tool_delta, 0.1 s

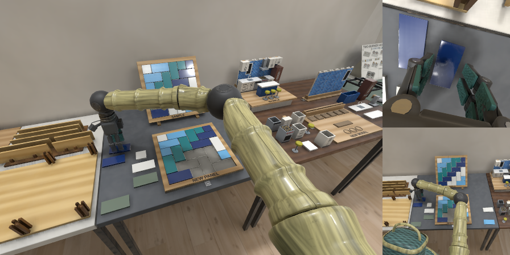R -356 582 602, 0 100 0, -24 0 97, 56. Base. Camera 626, 0 63 78, 100 0 0

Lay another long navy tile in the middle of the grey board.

R500500507 B500500500
